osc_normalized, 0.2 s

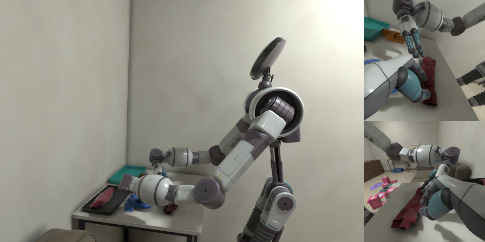R 562 -27 74, -60 23 -77, 17 97 16, 8, tips 21 44 153, 30 72 155, 6 72 155. L 546 120 48, -76 -6 -65, -16 98 10, 30, tips 21 -33 153, 30 -83 155, 6 -83 154. Base. Camera 266 1400 704, 16 -98 -14, -98 -17 6

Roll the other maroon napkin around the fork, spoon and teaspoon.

[-0.025, -0.009, 0.036, -0.094, -0.101, -0.097, 0.87, 0.000, 0.000, 0.000, 0.000, 0.000, 0.000, 0.000, 0.000, 0.000, 0.020, 0.020, 0.085, 0.047, -0.110, 0.071, 0.52, 0.000, 0.000, 0.000, 0.000, 0.000, 0.000, 0.000, 0.000, 0.000, 0.000, 0.000, 0.000]
